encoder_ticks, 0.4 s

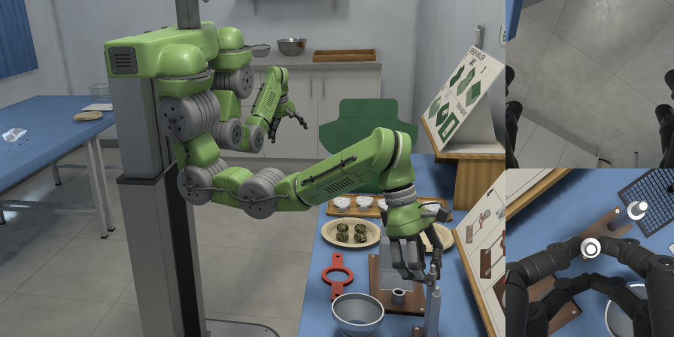R joints 20 9 68 46 128 129 -123, 602 -410 167, 30 -21 -93, -57 -82 0, 8, tips 18 -11 145, 18 13 146, -18 5 142, -18 -5 142. L joints 75 -28 82 73 128 138 84, 192 612 134, 9 33 -94, -84 -49 -25, 126, tips 18 74 147, 18 -74 147, -18 -74 147, -18 74 147. Torso joints 622. Base. Camera 469 -1221 706, -21 91 -37, 98 21 -5
2273,2152,2826,2576,3505,3516,643,8,18,-11,145,18,13,146,-18,5,142,-18,-5,142,2906,1733,2986,2881,3506,3616,3009,126,18,74,147,18,-74,147,-18,-74,147,-18,74,147,622,0,0,2048

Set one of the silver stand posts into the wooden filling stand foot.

2219,2167,2876,2569,3419,3622,588,0,18,20,125,18,-33,111,-18,-31,115,-18,31,115,2906,1729,2993,2874,3509,3612,3012,126,18,74,147,18,-74,147,-18,-74,147,-18,74,147,621,0,0,2048
